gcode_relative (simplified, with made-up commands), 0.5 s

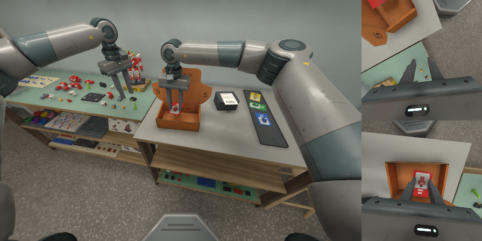R 622 28 106, -1 -1 -100, 25 97 -1, 41. L 667 276 160, 0 0 -100, -86 50 0, 40. Base. Head 0 45. Camera 138 2 499, 70 0 -71, 0 -100 0

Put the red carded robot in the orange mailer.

T1 G91 G1 X3.3 Y18.6 Z-1.0 A0.2 B0.0 C3.2 S38.7
T2 G91 G1 X-0.2 Y0.0 Z0.1
